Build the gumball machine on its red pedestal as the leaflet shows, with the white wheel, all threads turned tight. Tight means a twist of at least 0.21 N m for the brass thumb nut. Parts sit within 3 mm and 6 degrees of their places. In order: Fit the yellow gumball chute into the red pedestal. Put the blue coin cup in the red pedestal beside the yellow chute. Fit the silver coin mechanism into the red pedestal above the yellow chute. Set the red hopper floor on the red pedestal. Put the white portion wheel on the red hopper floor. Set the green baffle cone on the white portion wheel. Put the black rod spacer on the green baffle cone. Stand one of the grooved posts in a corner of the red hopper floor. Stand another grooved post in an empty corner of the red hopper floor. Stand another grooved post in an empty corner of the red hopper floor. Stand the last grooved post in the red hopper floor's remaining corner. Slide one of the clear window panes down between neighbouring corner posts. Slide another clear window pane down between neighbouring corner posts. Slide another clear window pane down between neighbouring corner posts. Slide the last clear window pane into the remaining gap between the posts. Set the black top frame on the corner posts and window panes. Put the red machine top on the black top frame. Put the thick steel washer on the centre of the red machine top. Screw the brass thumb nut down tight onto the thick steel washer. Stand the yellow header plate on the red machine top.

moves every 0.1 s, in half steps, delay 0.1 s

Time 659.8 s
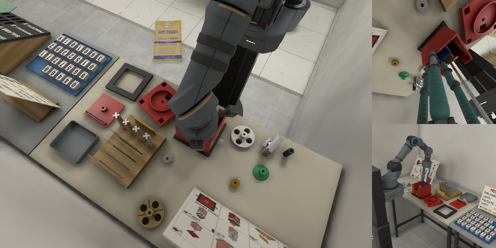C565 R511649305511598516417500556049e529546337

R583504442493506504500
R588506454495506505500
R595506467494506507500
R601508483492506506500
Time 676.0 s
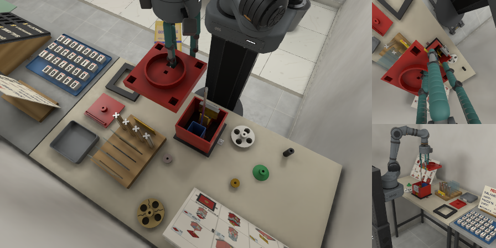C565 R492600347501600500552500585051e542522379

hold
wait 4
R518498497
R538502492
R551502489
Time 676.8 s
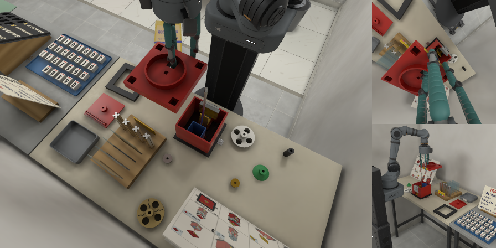C565 R494601347501600500552500585051e545522379

R555502489
R555504489498498501500
R553506488
R553504488
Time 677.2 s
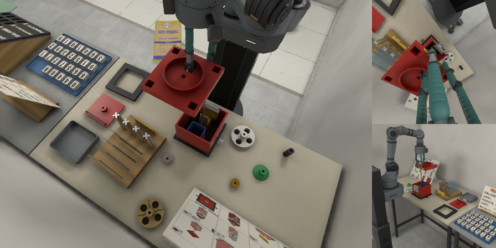C565 R506602344500600500552500586051e553521382

R553502490
R544502492
R533502493
R518504497
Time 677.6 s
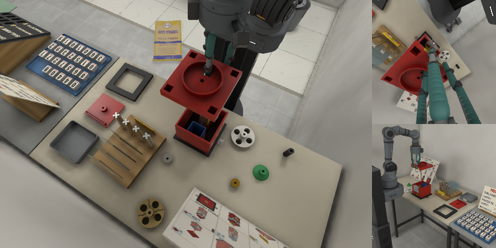C565 R517604342500600500552500586051e558521385

R504504499
R500504500
R498504499498500501500
R500502500
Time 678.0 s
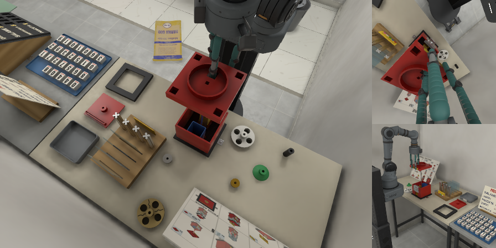C565 R518605342500600500552500586051e558521385

hold
hold
R499498502498500501500
hold
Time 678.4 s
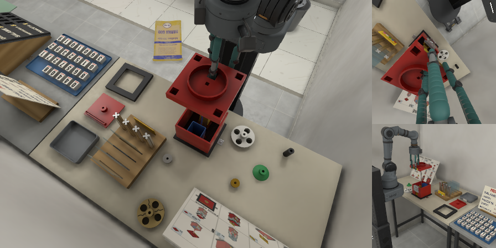C565 R518606342500600499552500586051e559521385

R500496500
R500498500
R500508500
R500516500
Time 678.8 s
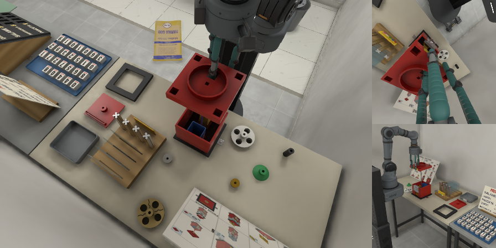C565 R518607342500600499552501586051e559521385

R500514500
R500508500
R500504500
R500504500
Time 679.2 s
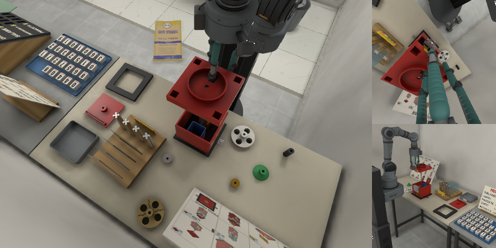C565 R518610342500600499552501586051e558521384

hold
hold
hold
R500520500
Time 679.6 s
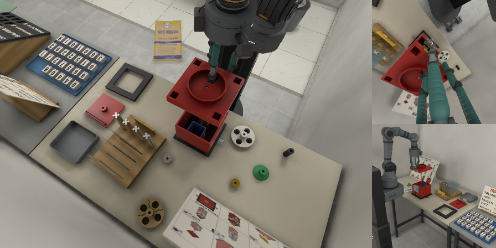C565 R518610342500600499552501586051e558521384

R500544500
R499566498
R499578498e483510472
R500586500e478516467
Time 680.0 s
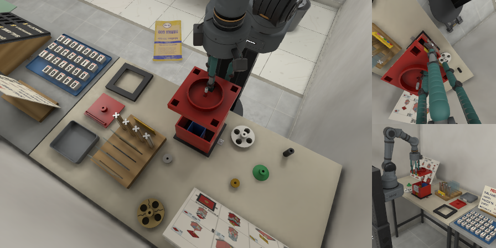C565 R518624341501600499552500586051e555522379

R498588499e471518465
R497586497e467520464
R496576499e466522465
R496556499e476520474
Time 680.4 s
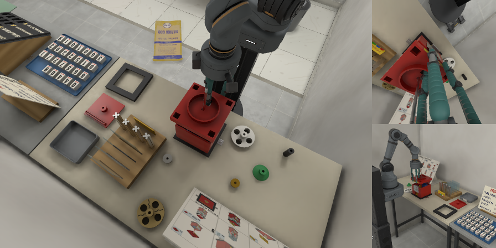C565 R518644341500600499552501586051e547527371

R497538497
R499522498
R499510498
R501504498
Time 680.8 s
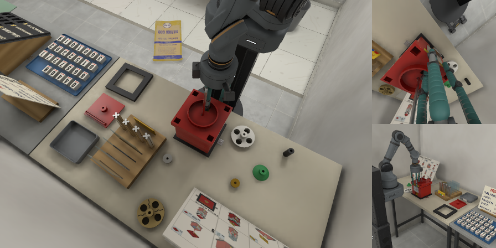C565 R518651341500600499552501585051e544529367

R502500499
R506498500
R508498500
R504500501
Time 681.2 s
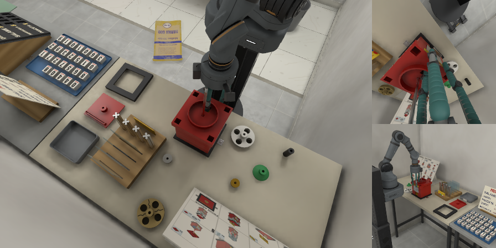C565 R519651341500600499553501585051e545530367

R500502500
R498504499
R498504499
hold
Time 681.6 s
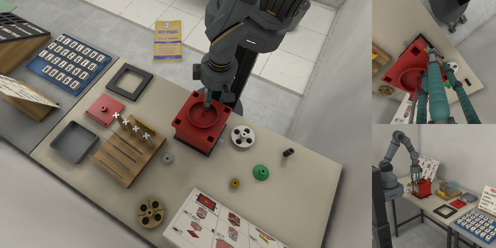C565 R518652341500600499552501586051e543530367

hold
R500502500500500500510
R500500500500500500508
R500500500
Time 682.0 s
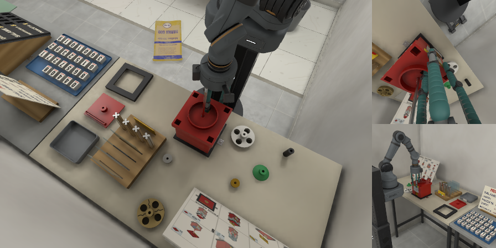C565 R518652341500600499552500586058e543530366

R502500501
R502496501
R500480500
R500460500500500500485
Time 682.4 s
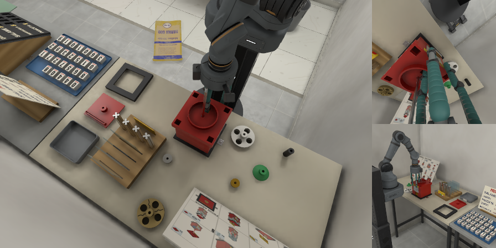C565 R519650341500600499552501586059e544529368

R504448499500502500500
R512448493
R540466478502506501500
R567488463502510501500
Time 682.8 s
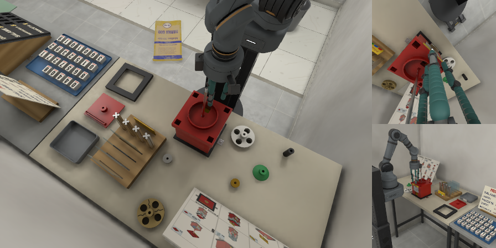C565 R522640339500600499554501584044e552526372

R582506455500510500500
R584518453500510500500
R582528455501512498500
R577538455501512498500
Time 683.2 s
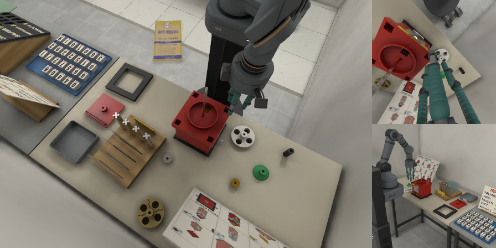C565 R541643329500600500561500579044e559528367

R566552456498512499500
R555564461498512499500
R532572474498510499500
R508574486498508499500
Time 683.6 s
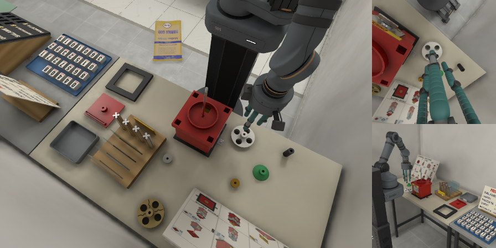C565 R553657321499600501568500574044e563536355

R495558495498506499500
R494538498
R496520501
R498506501498500499500
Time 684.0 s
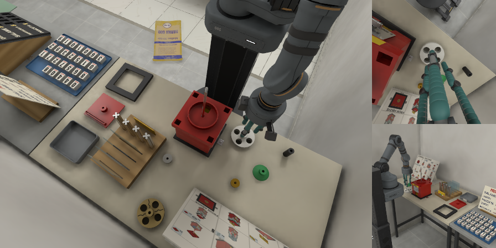C565 R552667320500600500570500572044e562542349

hold
hold
hold
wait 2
R497520495500496500500
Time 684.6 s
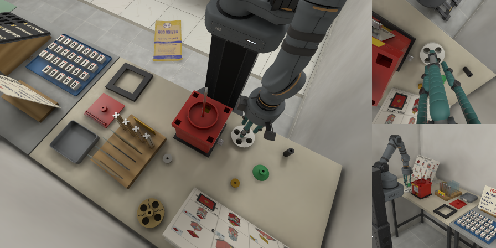C565 R552667320500600500570500572044e561542350

R496540491501492498500
R498546491501494498500
R499540496
R500522500
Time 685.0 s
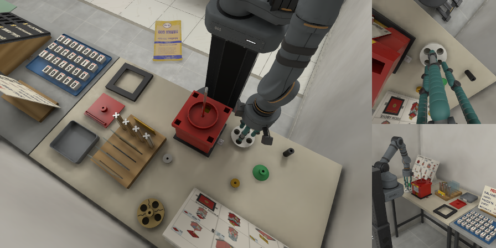C565 R551675319501600500567499575044e559549343

R499506502
hold
R500500500500500500460
R500500500500498500460
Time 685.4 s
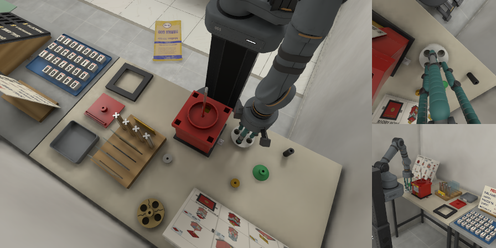C565 R551677319501600500567500575044e559549343

R500500500500498500460
R500500500500500500461
hold
hold
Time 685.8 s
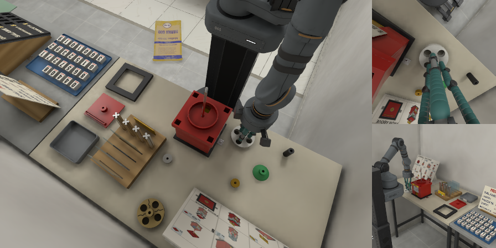C565 R551677319501600500566500575023e559549343

hold
hold
hold
hold
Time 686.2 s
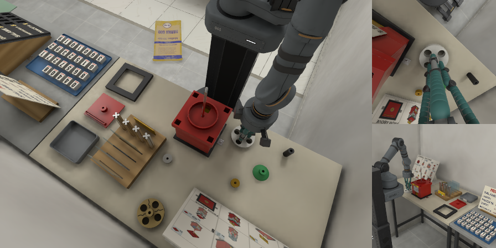C565 R551677319501600500566500575022e559549343

hold
hold
R502478501
R506452500
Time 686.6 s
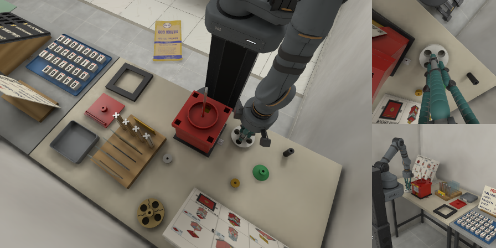C565 R551676319501600500566500575022e559548344

R513430504500498500500e522452546
R518416509500496500500e527448558
R516406517502496501500
R507404525502494501500
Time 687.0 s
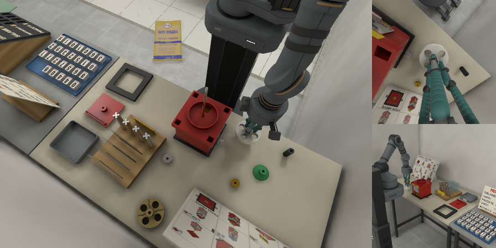C565 R554660320500600499565500576021e565536356

R495406532
R487408538502496499500
R476410541502494501500
R467416543502494501500
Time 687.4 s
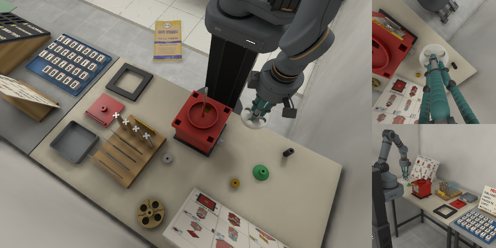C565 R553638327500600499562501579021e567525374

R457420542502496499500
R447422539502496499500
R438424534502496501500
R432428528502494501500
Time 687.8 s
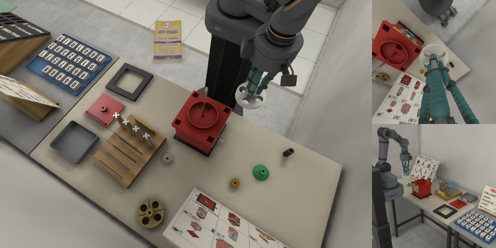C565 R543620336501600499559501581021e567521387

R426434525
R420438519502496501500
R414442511502494501500
R412446504502494501500
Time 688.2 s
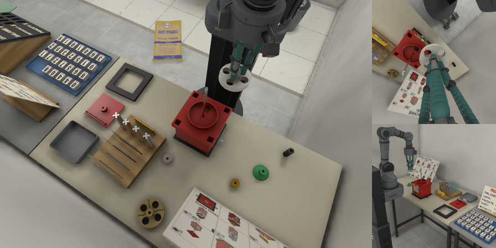C565 R525604342500600499555501583021e562521388

R416456495502496501500
R422466490502496501500
R439484489
R459498490500498500500
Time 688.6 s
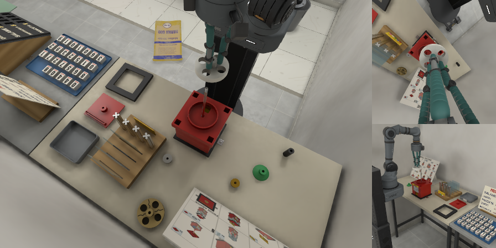C565 R510596341501600500553500585022e552521381

R481502495
hold
R500500500
hold
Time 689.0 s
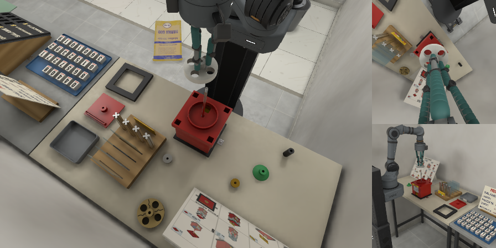C565 R506597340501600500552500585022e550521380

hold
hold
hold
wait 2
R505502483500498500500
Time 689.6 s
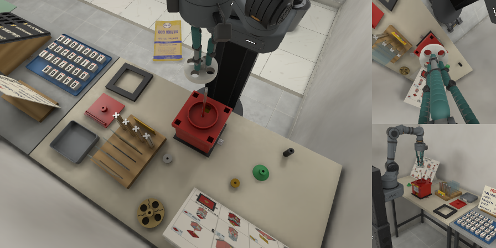C565 R506597340501600500552500585022e550521380

R512504466
R515504454499496502500
R516504451
R511502460498498499500
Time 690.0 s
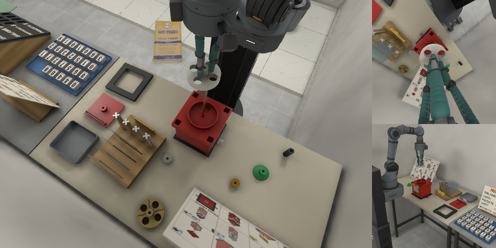C565 R508598332500600500550500586022e548522375

R508502471498498499500
R504504485
R502506494
R500508500
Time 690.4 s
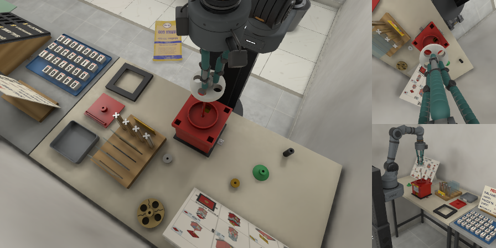C565 R510599326500600500550500587022e547523373

R500508500
R500506500
hold
hold
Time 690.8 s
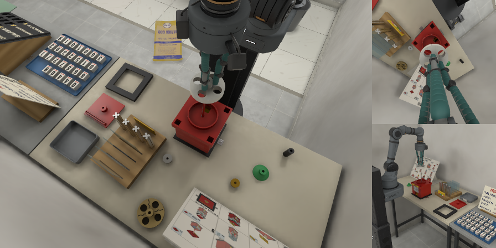C565 R510600326500600500549500587022e547523373

hold
R500510500
R502520501
R502518501
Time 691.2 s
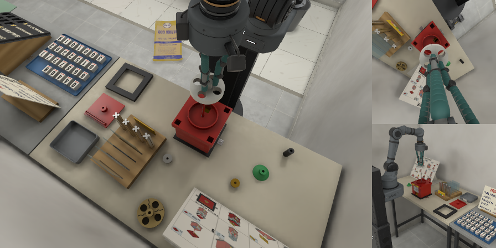C565 R510602326500600500550500587022e547523372

R501508498
R501506498
R500508500
hold
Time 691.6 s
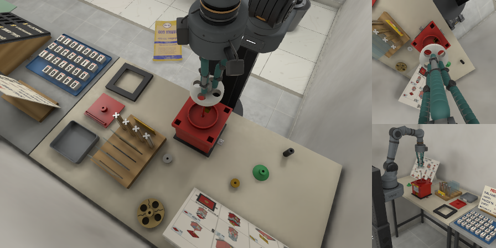C565 R510604326500600499550501587021e547523372

hold
R501506498
R499506498500498500500
R499504498500486500500
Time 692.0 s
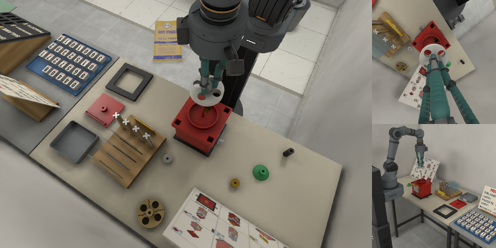C565 R510604326500600500549500587021e547523372

R501504496500478500500
R502504499500496500500
R504504499498514499500
R504504501499502498500
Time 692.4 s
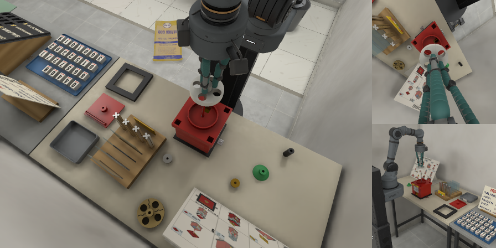C565 R510604326499600499546501589021e548523373

R501504502501484498500
R499504502502498499500
R499504502500516500500
R498504499500502500500
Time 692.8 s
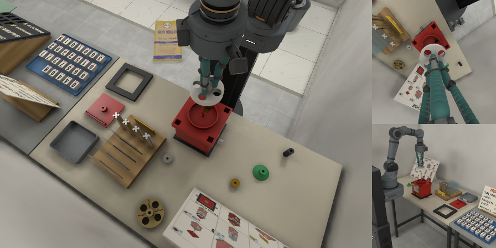C565 R510604327500600499547501589021e548523373

R499506498500484500500
R499508498502498499500
R501510498501518498500
R501506498500516500500
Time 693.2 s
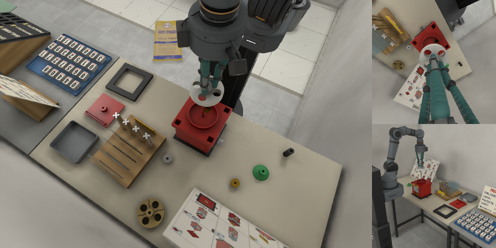C565 R510605326501600500549500587021e547523372

R502500501
hold
hold
R502524499
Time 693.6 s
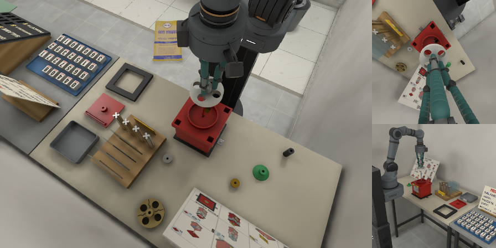C565 R510605326500600500549500587021e547523372

R502552499e503510488
R502576499
R502592499
R502598499
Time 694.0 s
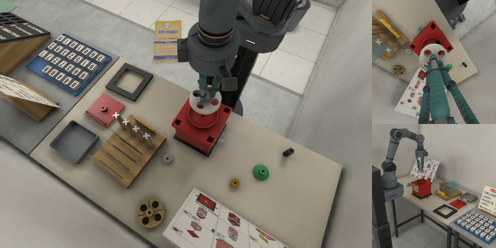C565 R510621326500600500549500587021e546526368

R502594499
R502578499
R502558499
R502538499
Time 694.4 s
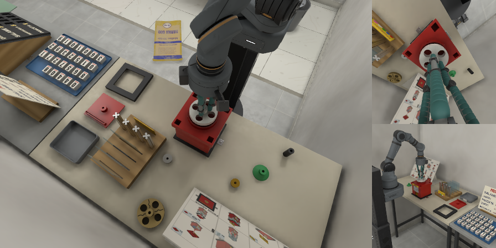C565 R510638326500600500549500587021e542530363

R502524499
hold
hold
hold
